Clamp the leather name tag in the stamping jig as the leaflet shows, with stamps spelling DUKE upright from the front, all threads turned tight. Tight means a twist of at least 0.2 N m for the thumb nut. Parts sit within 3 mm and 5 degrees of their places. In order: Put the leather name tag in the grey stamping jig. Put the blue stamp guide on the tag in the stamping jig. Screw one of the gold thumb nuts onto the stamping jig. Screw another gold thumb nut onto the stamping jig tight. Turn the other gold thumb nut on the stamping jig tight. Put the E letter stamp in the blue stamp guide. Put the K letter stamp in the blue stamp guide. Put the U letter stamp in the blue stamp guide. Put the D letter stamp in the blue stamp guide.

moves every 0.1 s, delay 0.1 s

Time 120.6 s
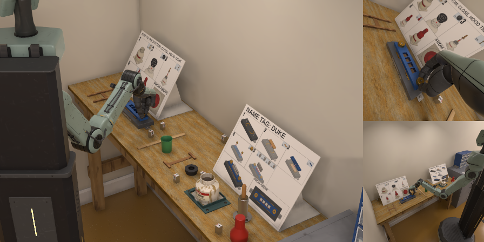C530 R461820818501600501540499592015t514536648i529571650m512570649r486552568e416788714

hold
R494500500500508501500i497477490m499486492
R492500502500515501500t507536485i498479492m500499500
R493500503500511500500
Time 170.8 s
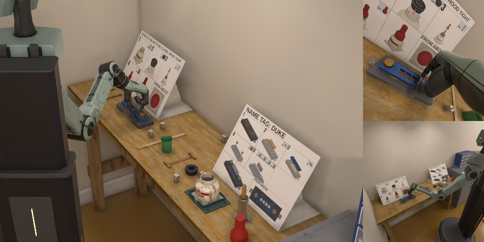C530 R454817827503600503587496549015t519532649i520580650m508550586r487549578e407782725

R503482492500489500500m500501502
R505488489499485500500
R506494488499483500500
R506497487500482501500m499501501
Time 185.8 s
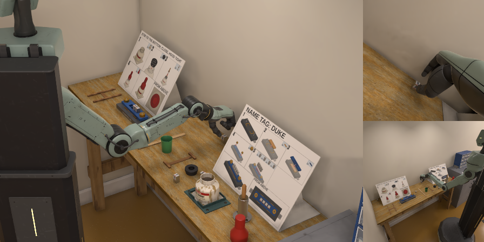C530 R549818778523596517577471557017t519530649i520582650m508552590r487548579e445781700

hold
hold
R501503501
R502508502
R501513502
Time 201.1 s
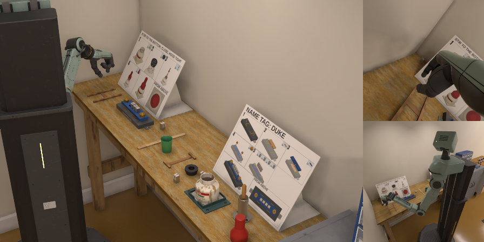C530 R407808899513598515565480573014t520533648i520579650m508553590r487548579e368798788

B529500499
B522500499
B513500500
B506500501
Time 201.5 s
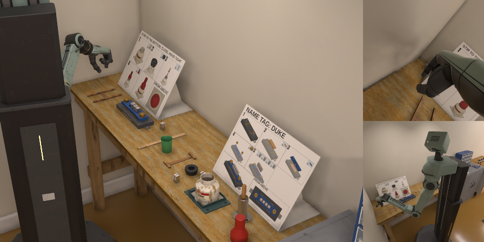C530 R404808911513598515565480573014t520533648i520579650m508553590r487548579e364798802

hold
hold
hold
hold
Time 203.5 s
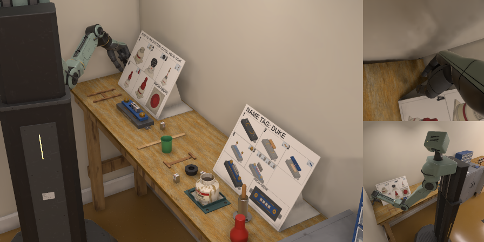C530 R429816930538591483539501592018t520530648i520582650m508553590r487548579e375782829

R521504514
R520504513
R517504511
R512503508
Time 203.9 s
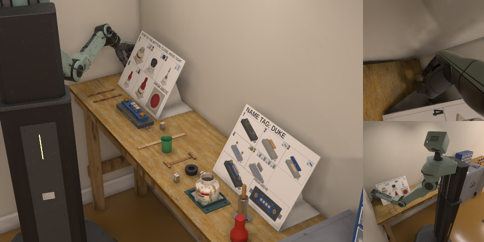C530 R438818936538591483539501592018t520530648i520582650m508553590r487548579e380775835

R506501504
hold
hold
hold
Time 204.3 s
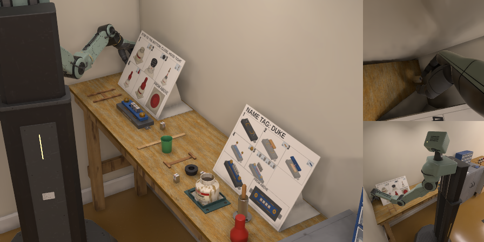C530 R441819938538591484538500592018t520530648i520582650m508553590r487548579e382773837

hold
R506501503500499500500
R511504506
R511509507
R509514505500499500500
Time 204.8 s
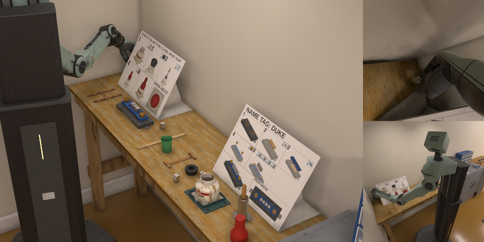C530 R443819939538591485538500593018t520530648i520582650m508553590r487548579e384771838

R505514503
R501513500
R500507500
hold
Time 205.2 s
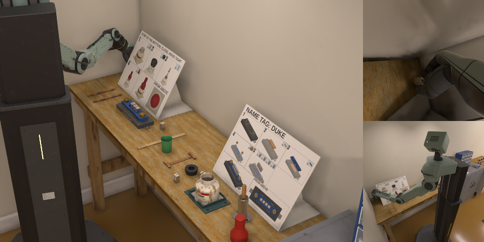C530 R446825941538591484537500593018t520530648i520582650m508553590r487548579e385768840

hold
Rt500501500i500499500
Rt500504500i500496500
hold
Rt500504500i500496500
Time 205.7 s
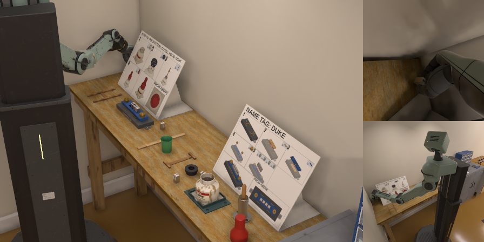C530 R446826941538591485537500593015t520532648i521580650m508553590r487548579e385768840

Ri500496500
Rt499503500i500496500
Ri500496500
Rt500503500i501496500
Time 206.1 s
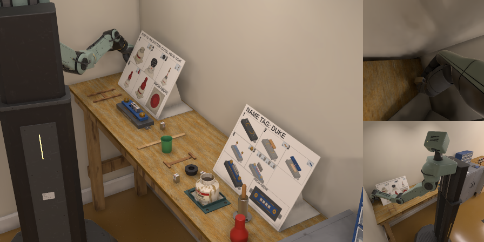C530 R446826941538591485537500593009t519536648i521575650m508553590r487548579e385768840

Rt500503500i500496500
Rt500503500i500495500
Rt500499500i500499500
Rt501505499i501494498m500500498r500500499
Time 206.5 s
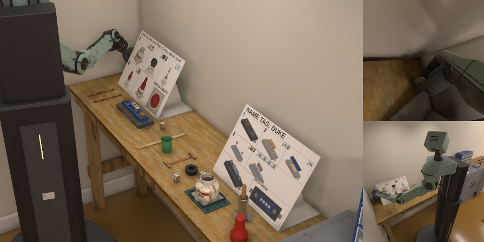C530 R446826941538591485537500593006t519538649i521572651m508553590r487548579e385768840

Rt501511497i502489496m500499496r500500496
Rt501515496i502486495
Rm500500496r500500496
Rt501515496m500500496r500500497
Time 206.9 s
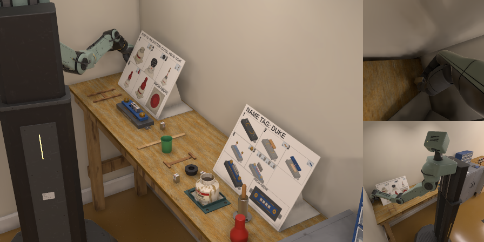C530 R446826941538591485537500593004t519539648i521570650m508552586r487548575e385768840

Rt502515496m500500496r500500497
Rm500500496r500501497
Ri502486496m500500496r500501497
R500499500
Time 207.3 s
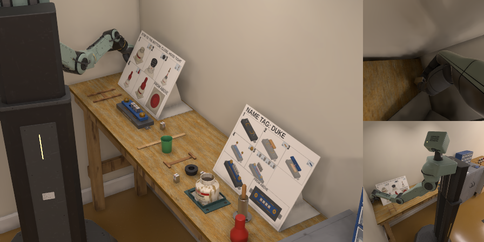C530 R446826941538591485537500593003t519539648i521571650m508552581r487549571e385768840

R499494499i502486495m500500496r500501497
R496488497
R487483492
R478482487m500502498r500502499
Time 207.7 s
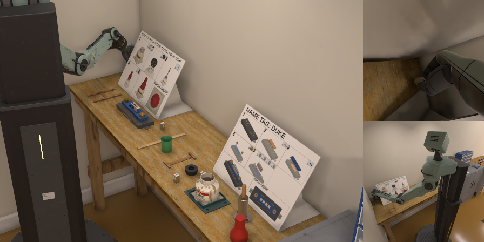C530 R444822940538591485537500593003t519539648i521571650m508553577r487550569e385770839

R472485483
R467489480
R465492476
R464494473
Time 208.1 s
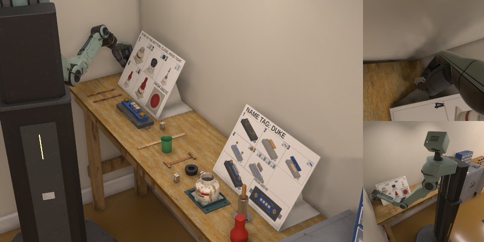C530 R431816932538591486537499593004t519539648i521571650m508555575r487552568e378779831

R463496469499501501500
R463498464499503501500
R472500458499508500500
R483501453499513499500
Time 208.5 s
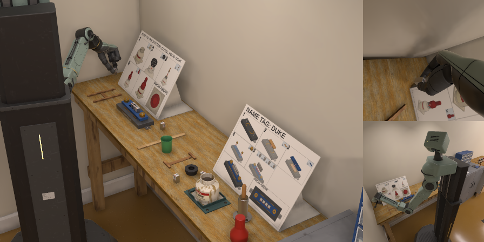C530 R416815916537592485540499592004t519539648i521571650m508555575r487552568e369789819

R493501451499516499500
R499502451498518499500
R502502452498519498500
R502502452499519498500
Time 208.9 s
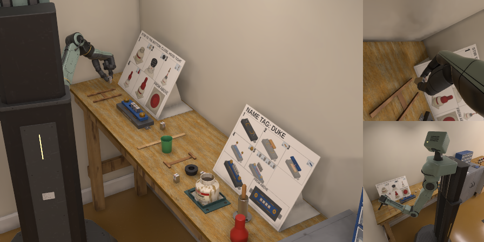C530 R413815894534591476561498580004t519539648i521571650m508555575r487552568e364796806

R502502452499519499500
R503501451499519499500
R503501451498519498500
R503502452498519498500
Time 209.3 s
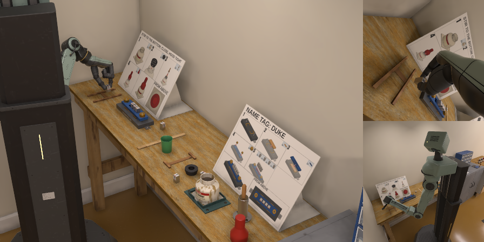C530 R414816873528591468580496560004t519539648i521571650m508555575r487552568e362800795

R503502454499518498500
R503504456499517499500
R504509463499516499500
R505513470498514499500
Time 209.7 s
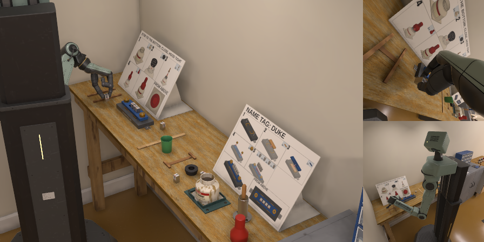C530 R416818851519590461594494534004t519539648i521571650m508555575r487552568e360803783

R505515478498510500500
R503515486499507500500
R501514493
R500511497
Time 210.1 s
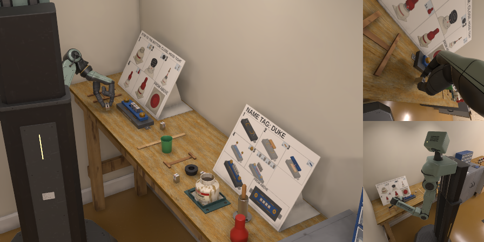C530 R417824844515590458597495523004t519539648i521571650m508555575r487552568e360803779

R500506499
hold
hold
Rt502511497i501490497
Rt501504499i501497499
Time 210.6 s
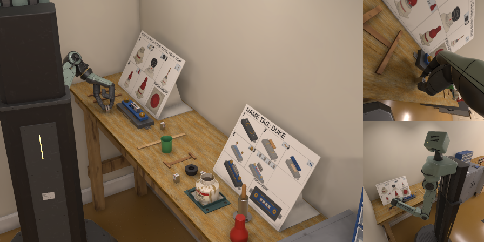C530 R417826843515589458597495524004t519539648i521571650m508555575r487552568e360803778

Rt500499500i500501500
hold
Rt500499500
Rt500499500i500500499
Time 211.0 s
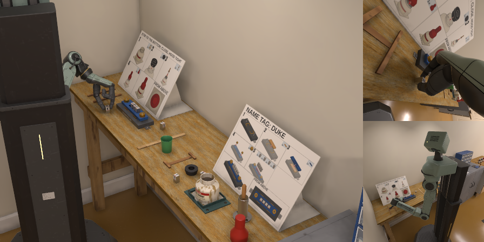C530 R417826843515589458597495524007t519538648i521573650m508555575r487552568e360803778

Rt500497500i499503500
Rt501493500i499508500m500498503r500499503
Rt501492500i499509500m500500505r500499506
Rt501496500i499506500m500499506r500499506
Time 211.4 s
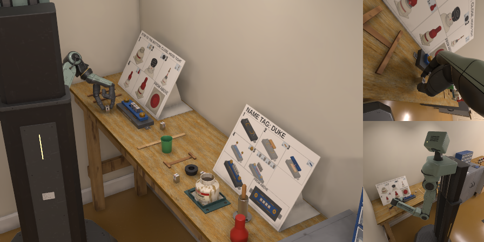C530 R417826843515589458597495524011t519535648i521576650m508554576r487552568e360803778

Rm500497506r500499506
Rm500498506r500498505
Rm500499505r500498505
hold
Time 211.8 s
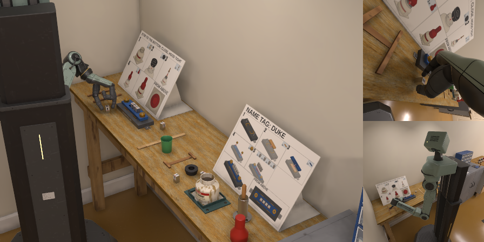C530 R417826843515589458597495524017t519530648i520582650m509551584r487550576e360803778

R500499500m499500503
R500493500
R500488500500499500500m500501502
R500488500501494502500m500501502
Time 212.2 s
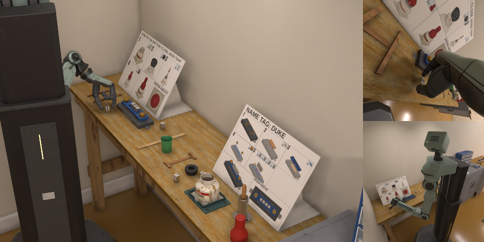C530 R417825843515589458597494524017t519530648i520582650m508551588r487548579e360803778

R500491500502488504500
R500496499502484505500
R500499498502482505500
R500499498502482505500
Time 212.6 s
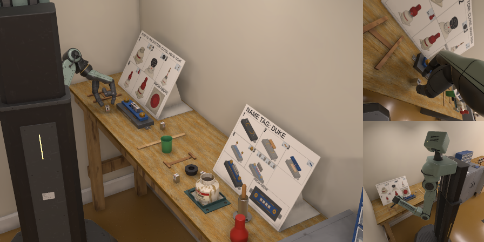C530 R417821844517591462592499539017t519530648i520582650m508552589r487548579e359803775

R500499498502483505500
R500499499503483505500
R500499499503482505500
R500500498502482505500
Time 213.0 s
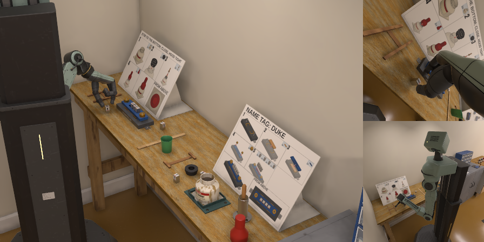C530 R417821843519594470578504563017t519530648i520582650m508552589r487548579e357804767

R501500499503483505500
R501499499503483505500
R500499499502483505500
R501499499502483505500
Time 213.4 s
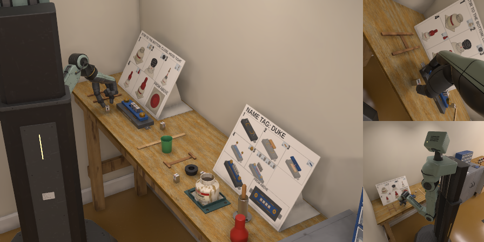C530 R417821843519596479557507582017t519530648i520582650m508552589r487548579e355804764

R501500498502482505500
R501500499503482506500
R501500499503483506500
R501499499502483505500
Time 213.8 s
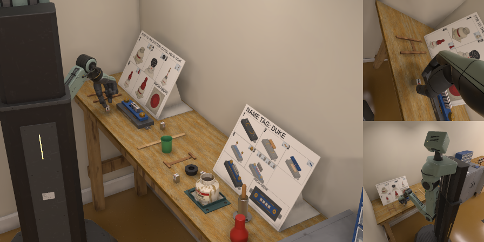C530 R418820843515598488528507596017t519530648i520582650m508552589r487548579e355804765

R501499499502483505500
R501500499502483506500
R501500499502482506500
R502500499502482505500
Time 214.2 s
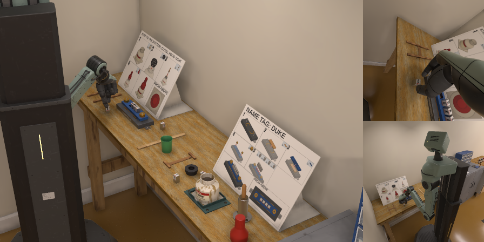C530 R418820843509599495501505600017t519530648i520582650m508552589r487548579e360804770

R502500499502483505500
R501499499501484505500
R501499500501486505500
R501500500501490504500
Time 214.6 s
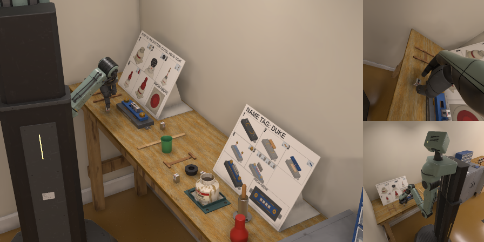C530 R418820843504600499477502597017t519530648i520582650m508552589r487548579e365803773

R501500500500494503500
R500500500500497501500
hold
hold
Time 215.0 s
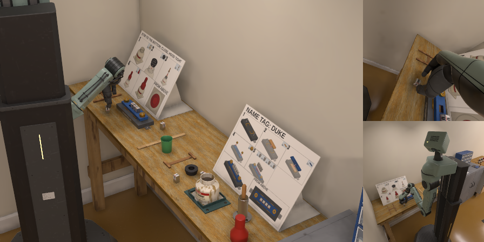C530 R418820843500600500467500594017t519530648i520582650m508552589r487548579e369803775

hold
hold
R498505498
R496510497500501500500
R497513497
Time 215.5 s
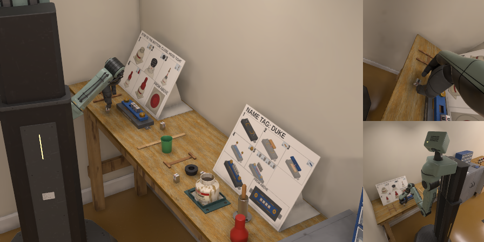C530 R418821843500600500467500594017t519530648i520582650m508552589r487548579e368803775

R498512499
R500507500
hold
hold
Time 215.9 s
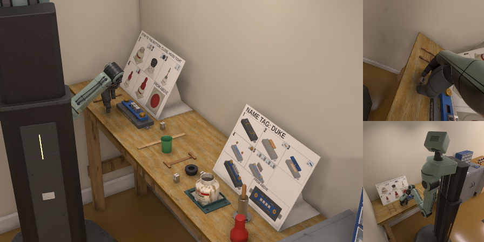C530 R417826842500600500467500595017t519530648i520582650m508552589r487548579e366803773

Rt500501500i500498500
Rt500504500i501495500
hold
Rt500504500i501495500
Rt500504500i500495500
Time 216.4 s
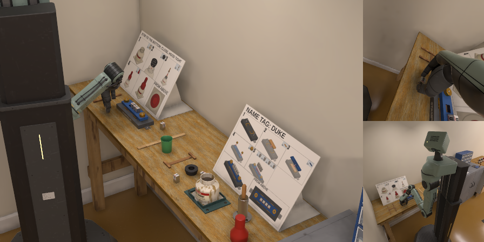C530 R417826842500600500467500595011t520534648i521577650m508552589r487548579e365803773

Ri500495500
Rt500503500i500495500
Rt500503500i501495500
Rt500504500i500499500
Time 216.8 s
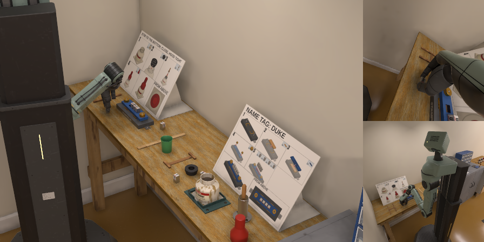C530 R417826842500600500467500595006t520537649i521573650m508552590r487548579e365803773

Rt500503499i501496498
Rt500508498i501490497m500500497r500500497
Rt501513496i502484495m500499496r500500496
Rt501514495
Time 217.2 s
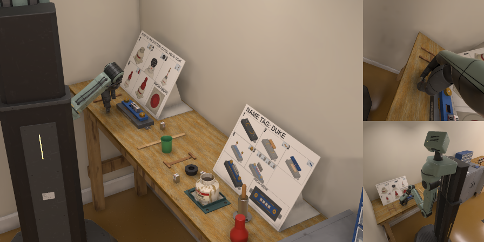C530 R417826842500600500467500595004t519538649i521570650m508552587r487548577e365803773

Rt502516495i503485495m500500496r500500497
Rm500500496r500500497
Rt502515496m500500496r500500497
Ri502485495m500500496r500501497
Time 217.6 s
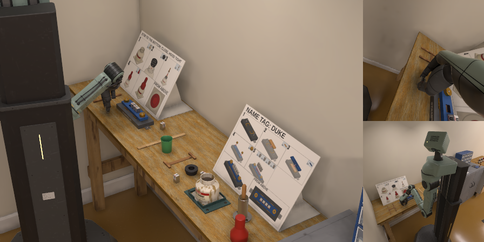C530 R417826842500600500467500595003t519539648i522570650m508552583r487548574e365803773

R500499500m500500496r500501497
R500494500
R500487500500501500500m500501497r500501497
R503480500500506500500
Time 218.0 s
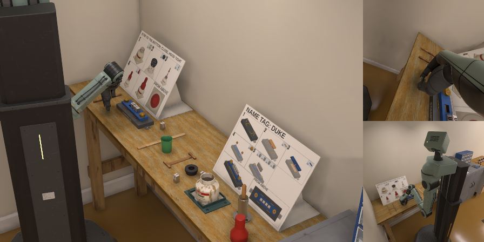C530 R417824842500600500468500595003t519539648i522570650m508552579r487549570e366803773

R506476500500511500500
R508478500500515500500t503515496m500501498r500502498
R508483500500517501500
R508485500500518500500
